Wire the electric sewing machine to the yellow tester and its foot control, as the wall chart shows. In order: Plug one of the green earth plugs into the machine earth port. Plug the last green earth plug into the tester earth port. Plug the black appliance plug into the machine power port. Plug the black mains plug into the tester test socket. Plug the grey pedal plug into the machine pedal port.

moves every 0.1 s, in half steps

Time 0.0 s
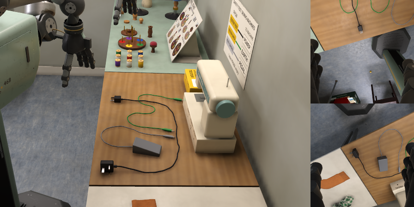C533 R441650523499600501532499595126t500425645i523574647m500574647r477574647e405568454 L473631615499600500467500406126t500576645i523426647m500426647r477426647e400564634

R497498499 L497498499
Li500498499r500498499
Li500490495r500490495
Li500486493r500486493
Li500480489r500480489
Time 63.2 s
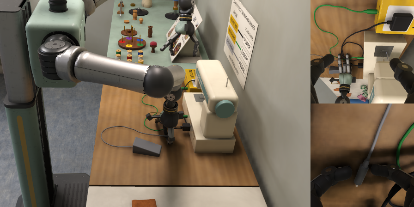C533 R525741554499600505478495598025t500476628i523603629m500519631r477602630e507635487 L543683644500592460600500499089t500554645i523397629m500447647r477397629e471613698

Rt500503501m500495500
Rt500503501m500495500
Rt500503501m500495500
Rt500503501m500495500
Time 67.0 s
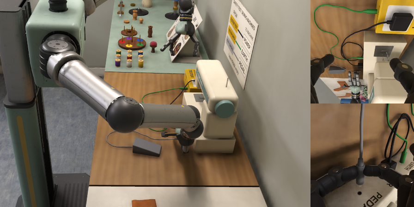C533 R539733544495574567483433572005t500486627i523578645m500508630r477585642e485644455 L543683644500592460600500499089t500554645i523397629m500447647r477397629e472613697

R498498501
hold
R498498501
hold
R503498501
R513498501
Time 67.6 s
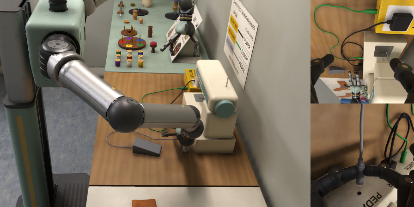C533 R540733544495574567483433572005t500486627i523578645m500508630r477585642e486644455 L543683643500592460600500499089t500554645i523397629m500447647r477397629e472613697

R522498499
R522498501
R520496502
R520494500
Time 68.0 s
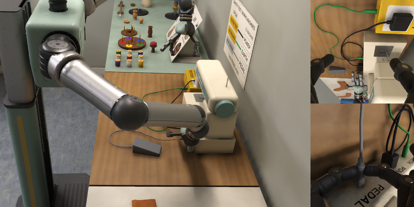C533 R544733544494574567483433572005t500486627i523578645m500508630r477585642e488645458 L543683643500592460600500499089t500554645i523397629m500447647r477397629e472613697

R522494499
R524492500
R527492501
R520494500
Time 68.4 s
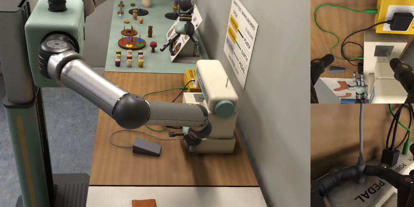C533 R546733544494574567484433573005t500486628i523578645m500508630r477585642e490645460 L543683643500592460600500499089t500554645i523397629m500447647r477397629e472613697

R515494500
R504496500
R496498502e497496497
R494500501e497494499
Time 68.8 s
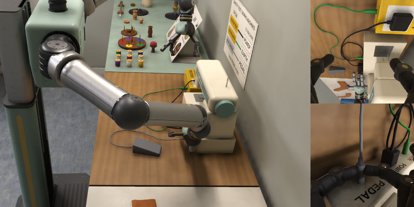C533 R546733544495574567484433572005t500486628i523578645m500508630r477585642e489644459 L543683643500592460600500499089t500554645i523397629m500447647r477397629e472613697

R492500501
hold
hold
R494498502
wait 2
R496498502t500516490m500474481r500502499
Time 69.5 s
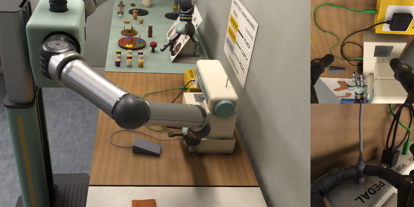C533 R546733544495574567483433572004t500486628i523578645m500508630r477585642e489644459 L543683643500592460600500499089t500554645i523397629m500447647r477397629e472613698

Rt500503499m500494498r500501500
R499498503t500499500m500499500
R498500501m500500499
R497494497t500500499
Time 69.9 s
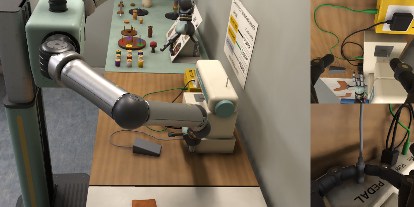C533 R546732544495574567483433572008t500484628i523578645m500510632r477585643e489644459 L543683643500592460600500499089t500554645i523397629m500447647r477397629e472613697

R495484489t500500499m500500499
R490466476497500499500t500497499i500503499m500503499r500503498
R482446469493500499500t500493500i500512494m500509500r500510493
R466418478477500497500t500491501i500517491m500512500r500509494
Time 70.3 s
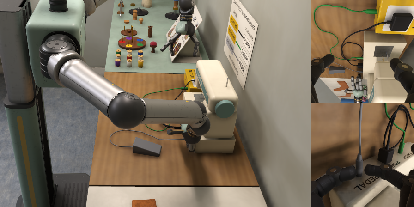C533 R544726539495576565483435574013t500482628i523582643m500512631r477586642e485640455 L543683643500592460600500499089t500554645i523397629m500447647r477397629e472613697

R451398493462500497500t500489502i500516490m500513500r500513490
R450400500460500498500t500488502i500512491m500512500r500509493e502424510
R457416501464500498500t500488504i500505496m500512500e511432519
R470440500473500499500t500487507i500508493m500512504r500505496
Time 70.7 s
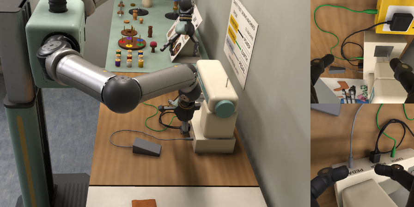C533 R535706538498590543482457589040t500470630i523596635m500527631r477594636e483626454 L543683644500592460600500499089t500554645i523397629m500447647r477397629e472613697

R480464500483498501500t500487512i500507494m500512509
R489484500492498501500t500489513i500504496m500512513
Rt500489510i500502498m500511512r500504497
Rt500490505m500511507r500504497
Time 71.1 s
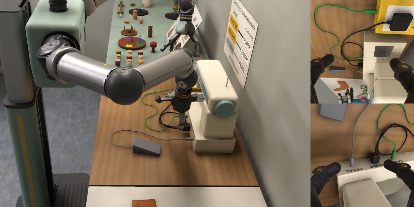C533 R532701538497593536481464591070t500455643i523602630m500543644r477596635e485622456 L543683644500592460600500499089t500554645i523397629m500447647r477397629e472613697

Rt500489502m500510503r500504497
Rt500493500r500504496
R497498499r500504496
Rm500502500r500503497
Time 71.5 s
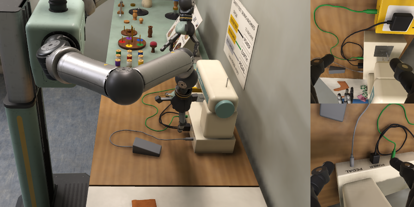C533 R532701538497593536481464591090t500445645i523602629m500552647r477601631e485622456 L543683644500592460600500499089t500554645i523397629m500447647r477397629e472613697

hold
R498498501
hold
hold
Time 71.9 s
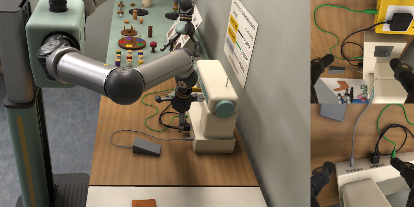C533 R532701538497593536481464591090t500445645i523602629m500553647r477602629e485622456 L543683644500592460600500499089t500554645i523397629m500447647r477397629e472613697

hold
hold
hold
hold
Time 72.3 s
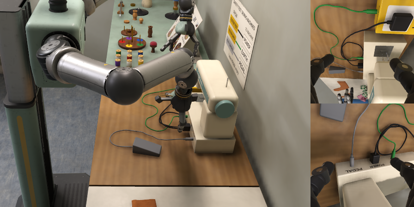C533 R532701538497593536481464591090t500445645i523602629m500553647r477602629e485622456 L543683644500592460600500499089t500554645i523397629m500447647r477397629e472613697

done
